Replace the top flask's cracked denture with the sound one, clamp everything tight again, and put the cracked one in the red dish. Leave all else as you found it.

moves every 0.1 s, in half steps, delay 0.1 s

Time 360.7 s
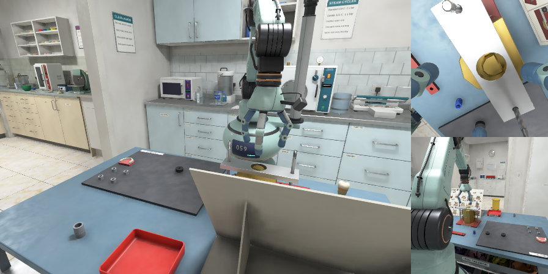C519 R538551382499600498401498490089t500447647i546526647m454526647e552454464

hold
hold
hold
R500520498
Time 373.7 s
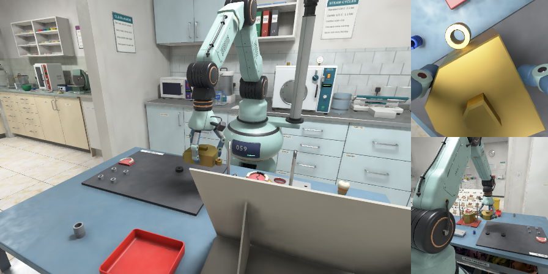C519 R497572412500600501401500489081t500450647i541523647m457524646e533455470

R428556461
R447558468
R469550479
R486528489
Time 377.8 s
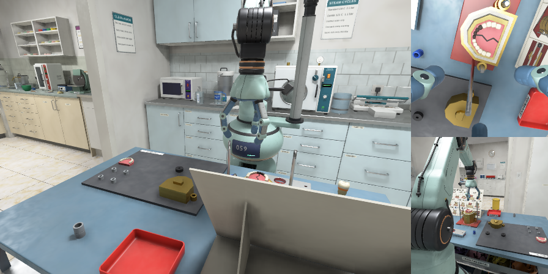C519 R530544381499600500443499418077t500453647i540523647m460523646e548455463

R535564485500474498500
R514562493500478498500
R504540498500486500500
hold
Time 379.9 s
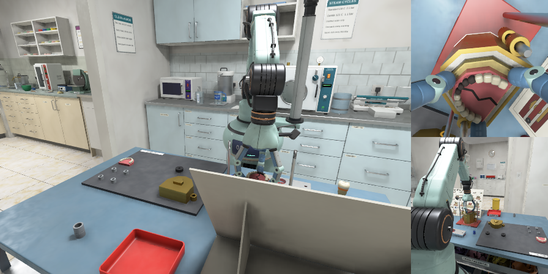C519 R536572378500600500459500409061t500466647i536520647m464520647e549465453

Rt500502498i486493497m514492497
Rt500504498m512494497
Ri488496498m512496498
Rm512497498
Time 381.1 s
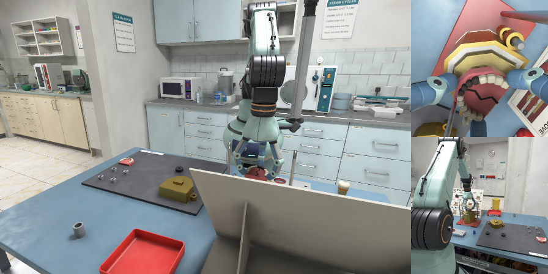C519 R536566378500600499457499410053t500469645i532518646m468518646e550463455

R458410508492520496500t500505499i493495499m506495499
R446406506490522496500t500505500i496496500m503496500
R460438502494514498500t500500502i502499503m498499503
R484478501t500500502i501500503m499500503
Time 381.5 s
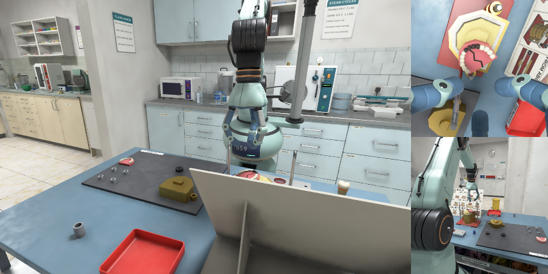C519 R526547379502600492444494417034t500475645i521513644m478513644e547456463

Rt500499501i501500501m499500501
Rt500505499i494496498m506496498
R502506500500492498500t500486500i512507500m488507500
R506514500500480496500t500481501i517510501m483510501
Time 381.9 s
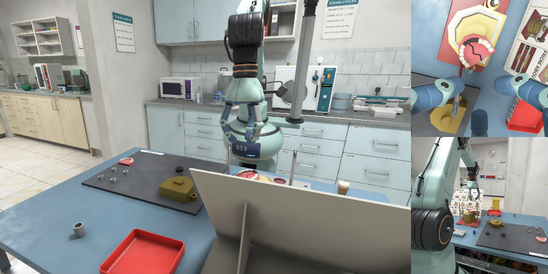C519 R526546379503600492445495417033t500475646i521512645m479512645e546455464

R508522498500470496500
R510524498500468496500
R508522498500468496500
R508522498500468496500
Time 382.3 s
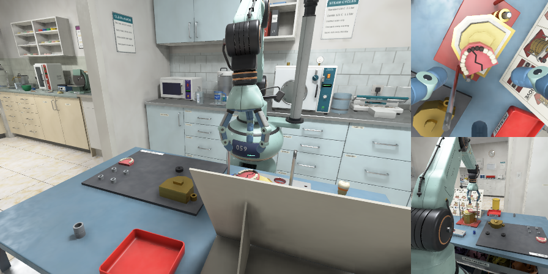C519 R528551379508599493464496407072t500456647i538522647m462522647e545457463

R510524498502468496500
R510524498502468496500
R510522496502468496500
R508522498502468496500
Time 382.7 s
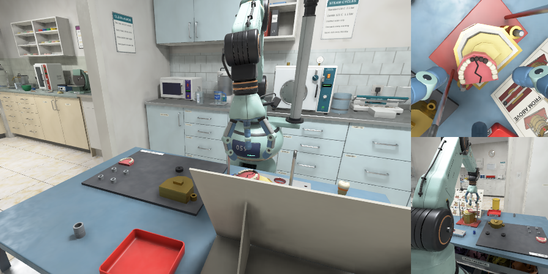C519 R530556379512599498491499400073t500455647i539522646m461522647e544461458

R506518498500474496500
R504508498500488498500
hold
hold
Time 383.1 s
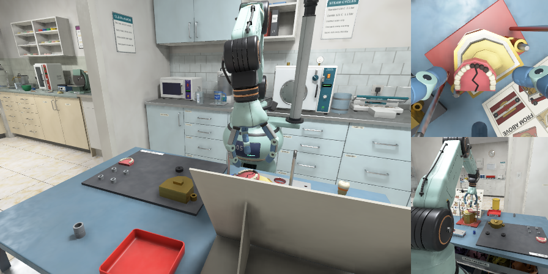C519 R531558379514599500502499400073t500455647i539522646m461522647e544462457

hold
hold
R496520502
R494540502
R496548502
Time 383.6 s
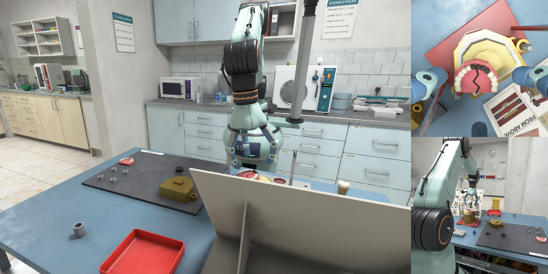C519 R531561379514599500502499400073t500455647i539522646m461522647e544463456

R500548500
R502540500
R504530500
R502516500500500500500
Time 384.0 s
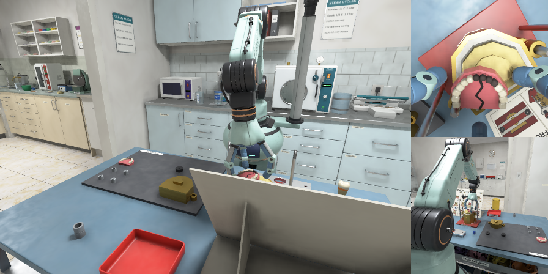C519 R531571379514599500502499400073t500455647i539522646m461522647e543466453

hold
hold
Rt500506500i495497500m505497500
Rt500512500i490494500m510494500
Rt500513500i490494500m510494500
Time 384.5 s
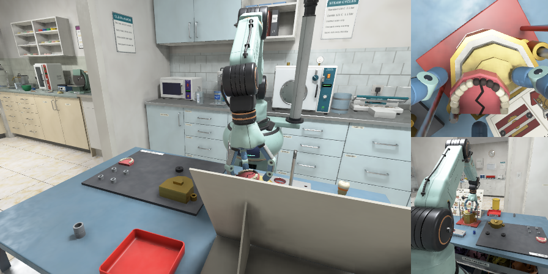C519 R531572379514599500502499400068t500458647i537521647m463521647e543467453

Rt500513500i490494500m511494500
Rt500512500i489494500m511494500
Rt500503500i493496500m510494500
Rt500503498i495497498m504497498
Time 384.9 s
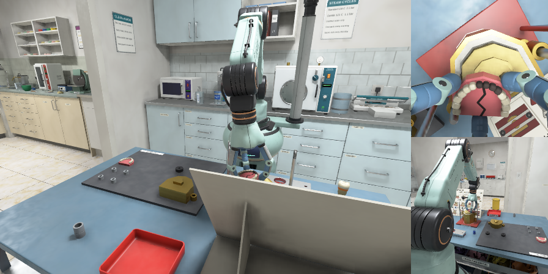C519 R531572379514599500502499400046t500471648i528516648m473516648e543467453

Rt500507496i491495495m508495495
Rt500509496i489494495m509495495
Rt500508497i491495496
Ri490495497
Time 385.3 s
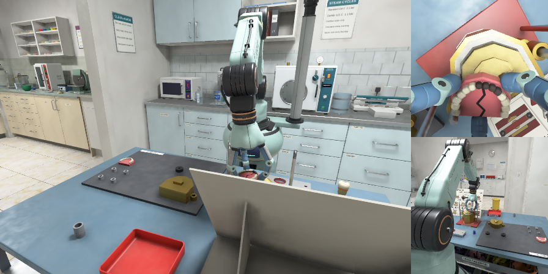C519 R531572379514599500502499400045t500471646i527516646m473516646e543467453

R500500500
hold
R500498500
R500488500
R502476500
R508464500500498500500
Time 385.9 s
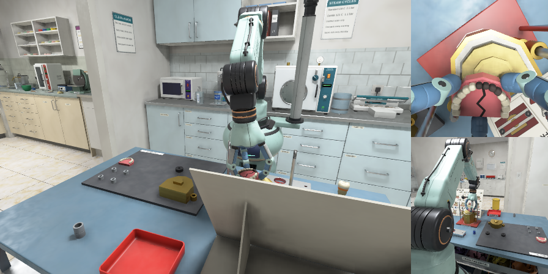C519 R531569379514599500502499400045t500471646i527516646m473516646e543466454

R510452498500496502500
R502432496500492508500
R486416493498486512500
R464414489495484514500
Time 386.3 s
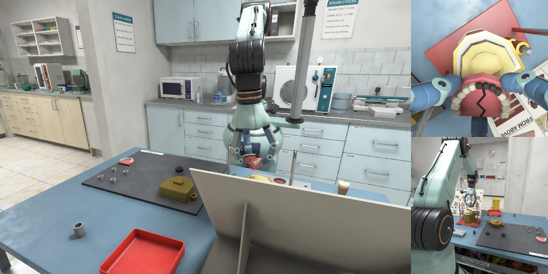C519 R531557378510599499507499400045t500471646i527516646m473516646e545462456

R445418486493482514500
R427430479493482514500
R417444473493482516500
R413466464493482516500
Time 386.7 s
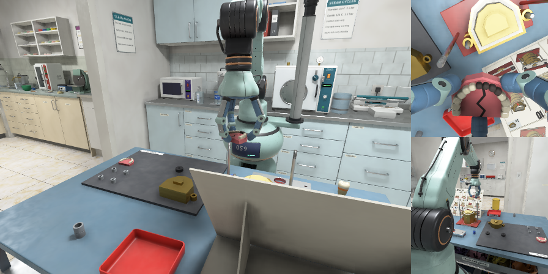C519 R518540374500600495521495402045t500471646i527516646m473516646e544460459

R410482458493482516500
R408504454491482514500
R412524452489482514500
R420542453489482514500
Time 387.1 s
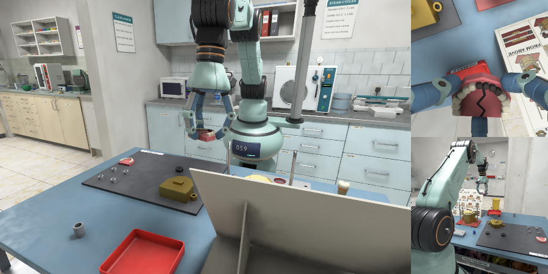C519 R498538365491599489535493407045t500471646i527516646m473516646e537469453

R426554449487482513500
R434566449487482513500
R440574451487482513500
R448580454487482513500
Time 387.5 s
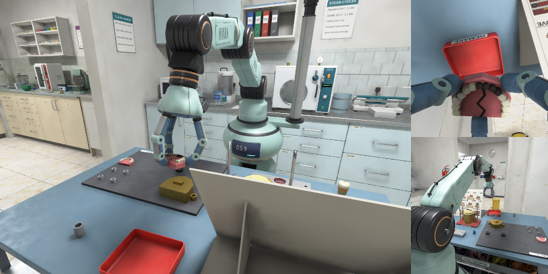C519 R482551354484597480548490413045t500471646i527516646m473516646e529483446

R454586456485482513500
R462590460486482511500
R468592463486482509500
R475586471486484507500
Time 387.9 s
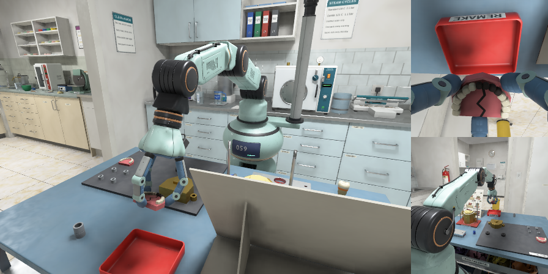C519 R472569345480593469561487422045t500471646i527516646m473516646e524497442

R487570481488488508500
R494540490
R500512496i491494497m510495497
hold
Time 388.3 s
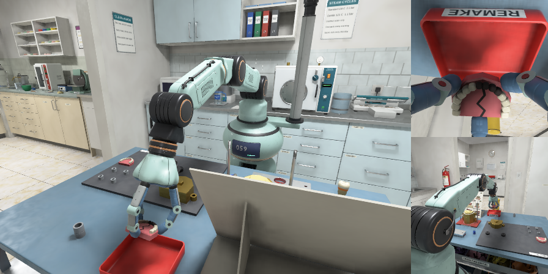C519 R469581341479590461567484427045t500471646i527516646m473516646e522505441

hold
hold
hold
R504522508504498498500
R503546514506496496500
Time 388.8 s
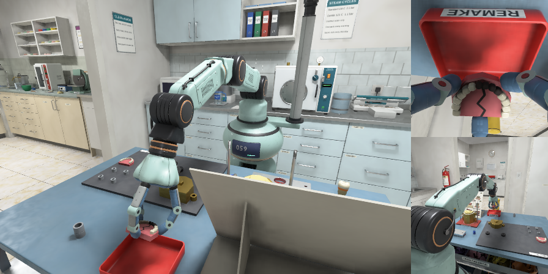C519 R470582341479590461567484427045t500471646i528515646m473516646e522506441

R502560510
R500558502502500498500
R500546500
R500530500
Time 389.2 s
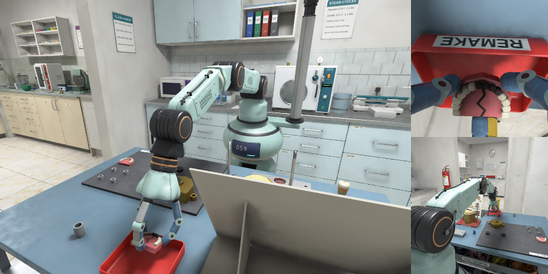C519 R470593343481591464568485428045t500471646i528515646m473516646e521511440

R500514500i490495497m510494496
Rt500505499i492497498m507496498
R500500500500498500500t500502499i497499499m503499499
Rt500499500i501500500m499501500
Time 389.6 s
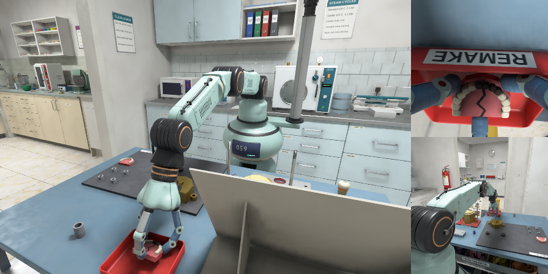C519 R470597343481591464568485428045t500471646i528516646m473516646e521514439

Rt500497500i503501500m497502500
Rt500495500i504502500m496502500
Rt500488500i510506500m491505500
Rt500490500i510506500m493504500
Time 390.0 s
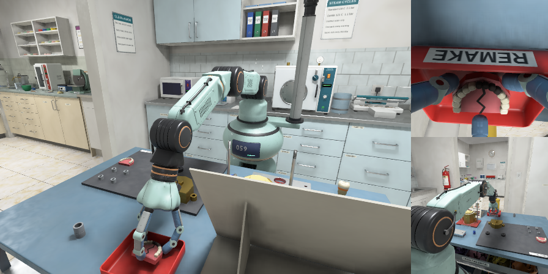C519 R470597343482591464568485428051t500468647i530517646m470518647e521514439

Rm495502500
Ri503502500
Ri500500501
Ri499499500
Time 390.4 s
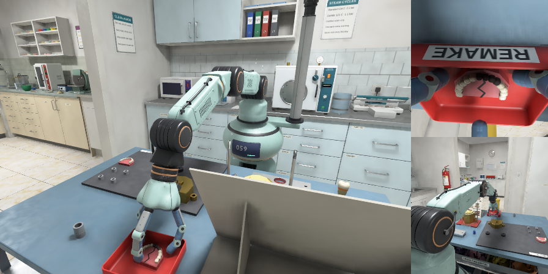C519 R470597343482591464568485428070t500458647i539523647m464521647e521514439

R500496500
R500474500i498499500
R500452502
R498446506500504500500
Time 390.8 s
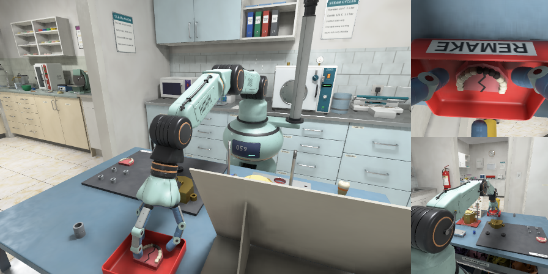C519 R470593343482591464568485428069t500458647i537521647m464521647e521512440

R493456516502506500500t500495500i504502500m496503500
R480472541504512498500i504502500
R467482569506520496500
R460490586508524494500
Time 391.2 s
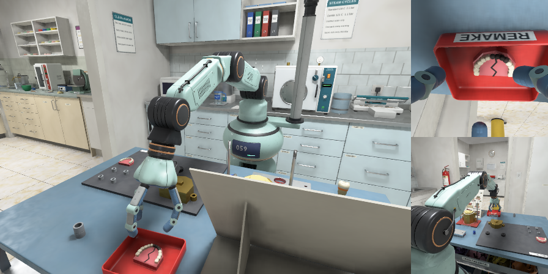C519 R467585350480592467563486423076t500454647i540523647m461523647e521502442

R458496594510526492500
R456498594508526492500
R454498596508528492500
R454500596508528492500
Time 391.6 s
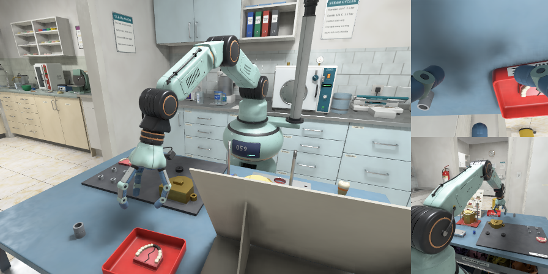C519 R457584371479595476546488412077t500453647i540523647m460523647e516489450

R454502596508526492500
R454502598508526492500
R454500596508528492500
R454502594508528490500
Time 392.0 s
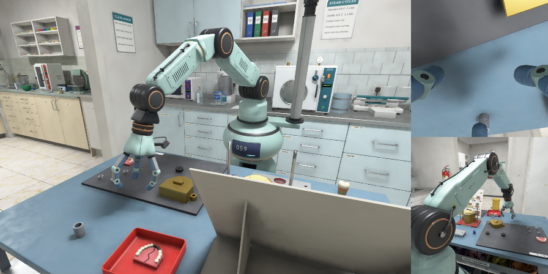C519 R447584392481597486526491404077t500453647i540523647m460523647e511482458

R454502596506526490500
R454502598506526490500
R454502598506528490500
R454500596504528490500
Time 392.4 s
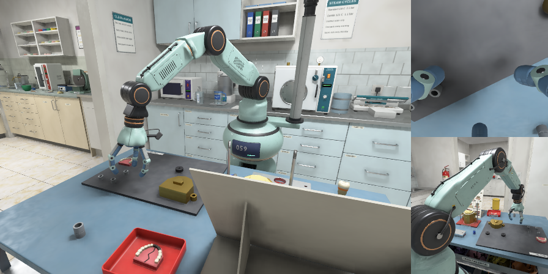C519 R437584414486599494505494400077t500453647i540523647m460523647e505479466

R454500596504526490500
R452500598504526490500
R454502596502526490500
R454500596502528490500
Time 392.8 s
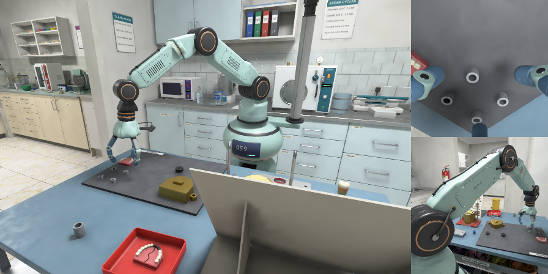C519 R425584438493600498481497402077t500453647i540523647m460523647e496479477

R454500594502526490500
R460502584502522492500
R467500567500518494500
R483500535500510496500
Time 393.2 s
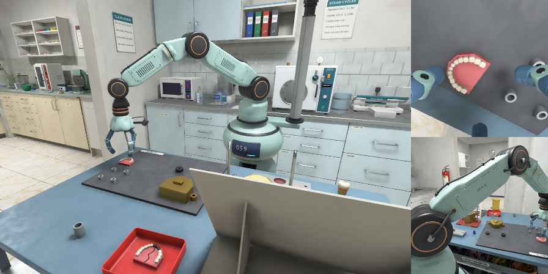C519 R417584455499600500466500406077t500453647i541523647m460523647e490481484

R496500512
hold
hold
R502520500
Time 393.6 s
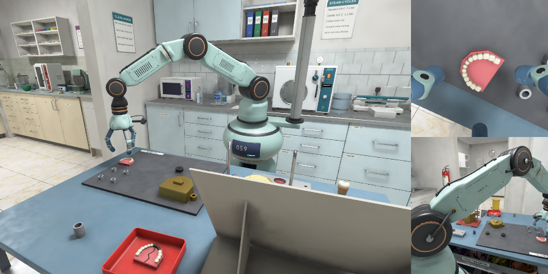C519 R416584458500600500463500407077t500453647i541523647m460523647e488482487

R504542500502500502500
R504552498
R504552498
R502544500
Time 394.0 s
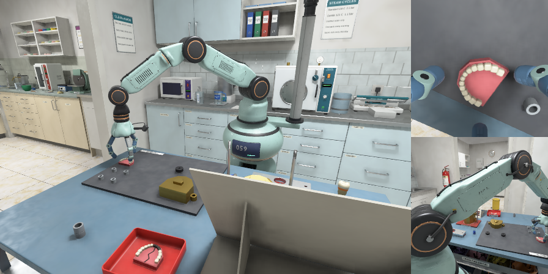C519 R417595458500600501463501407077t500453647i541523647m460523647e487487485

R500532500
R500516500
hold
Rt500512500i490495500m510494500
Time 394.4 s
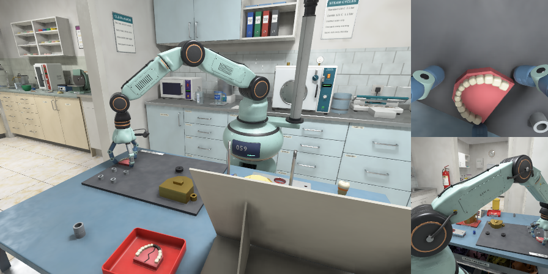C519 R417599458500600501463500407077t500453647i540523647m460523647e486489485

Ri489494500
Rt500512500m510494500
Rt500512500i500501500m500501500
Rt500502499i495498499m505498499
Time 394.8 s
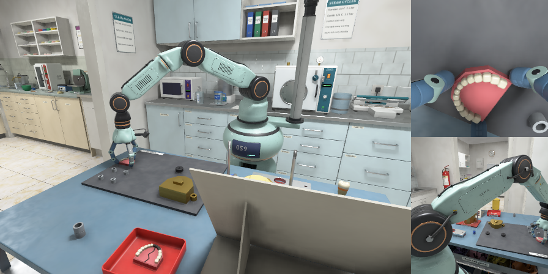C519 R417598458500600500463500407062t500465647i537521647m465520647e486489485

Rt500504498i490495498m510495497
Rt500502498i486492497m514492496
Ri488494498m513494497
Rt500504499i488495498m512496497
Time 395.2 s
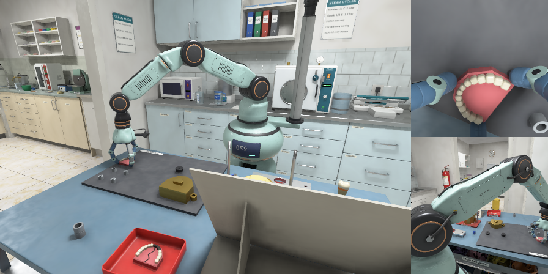C519 R417599458500600500463500407060t500466646i536520646m466518646e486489485

hold
Ri488496498m512497498
hold
Rm512498498
R500494500
R500478498
R505458486i487496498
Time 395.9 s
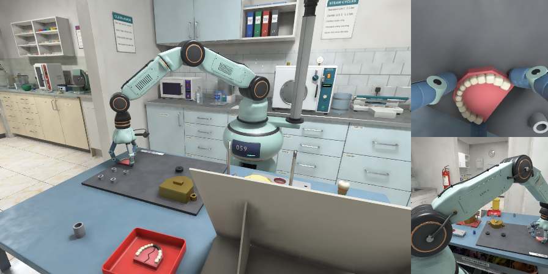C519 R417598458500600501463500407060t500467646i536520646m466519647e486489485

R511440466i487497498
R518430451
R525422439m513498497
R529422435t500503499
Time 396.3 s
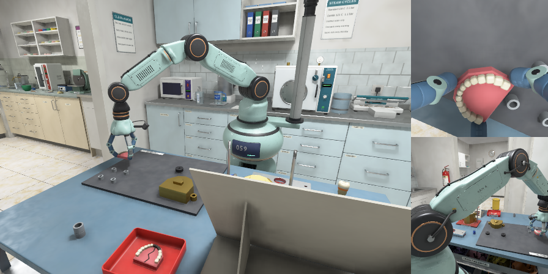C519 R419586451499600501463500407060t500467646i536520646m466519647e490483483

R531426435
R535426433
R539426434500502498500
R541430434
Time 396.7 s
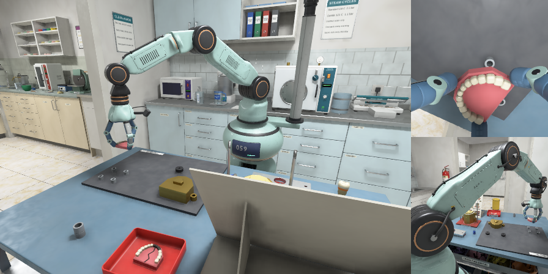C519 R427567435499600501463501407060t500467646i536520647m466519647e499475477

R545432432
R549436432
R553436432500500500500t500502499i487497497
R559440434
